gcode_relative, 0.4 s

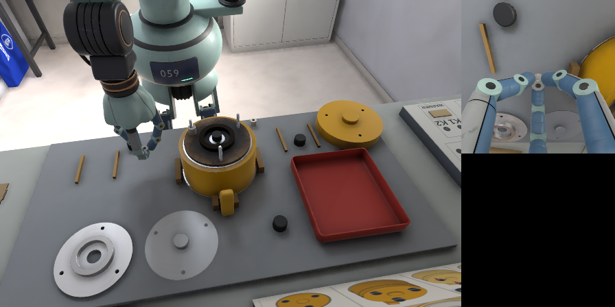R 441 -69 79, 1 1 -100, 50 87 1, 10, tips 0 -13 146, 11 6 146, -12 7 146. Base. Camera 881 52 518, -66 9 -74, 16 99 -2

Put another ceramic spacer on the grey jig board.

G91 G1 X-3.7 Y-8.6 Z-41.4 A0.0 B0.0 C0.0 S0.0
M100 (thumb) 0.0 -1.8 0.0
M100 (index) 1.7 0.1 0.7
M100 (middle) -2.0 1.0 0.1
